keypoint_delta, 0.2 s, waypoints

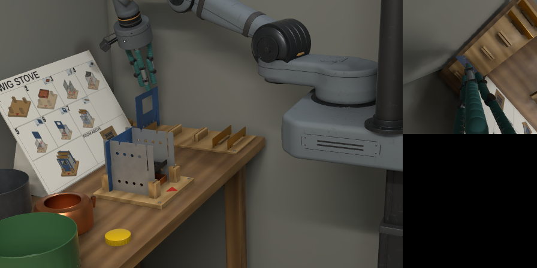R -174 484 1905, 15 94 30, 90 -1 -44, 25. Base. Camera 638, -1 32 95, 100 3 0

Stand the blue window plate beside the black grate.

R500500501498500500498501501
